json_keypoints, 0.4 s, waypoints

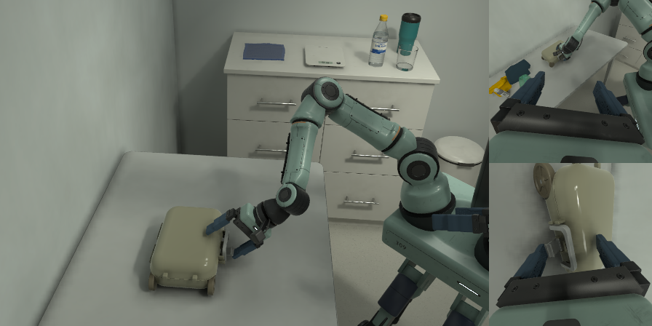R 452 -378 822, 56 -51 -66, 47 -46 75, 94. L 276 91 1117, 17 -88 -45, -94 0 -35, 94. Camera 1050 376 1730, -54 -62 -57, -76 65 2
{"right": {"points": [385.6, -316.3, 901.0, 425.7, -351.2, 779.3, 478.8, -403.9, 865.2]}, "left": {"points": [256.4, 195.9, 1171.2, 223.0, 90.8, 1097.1, 330.0, 90.9, 1136.5]}}

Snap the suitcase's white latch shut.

{"right": {"points": [414.8, -343.6, 933.3, 429.9, -355.4, 801.9, 496.9, -422.4, 864.9]}, "left": {"points": [256.3, 196.1, 1171.2, 222.9, 90.9, 1097.1, 329.9, 91.0, 1136.6]}}
